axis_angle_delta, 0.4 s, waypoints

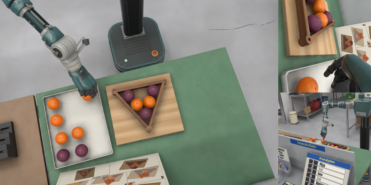R 497 -343 82, 26 -31 -92, 77 63 0, 39, tips 15 9 124, 15 84 126, 7 43 74, -9 40 66, -21 39 59. Base. Camera 813 -194 1100, -24 6 -97, 25 97 0

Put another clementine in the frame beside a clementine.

position: 0.2 0.1 -3.8; rotation: -0.09 -0.74 -0.66 0.1; gripper: 4.0; thumb: 0.0 0.1 0.0; index: 0.0 0.0 0.0; middle: 0.0 0.0 0.0; ring: 0.0 0.0 0.0; little: 0.0 0.0 0.0
base: 0.0 0.0 0.0
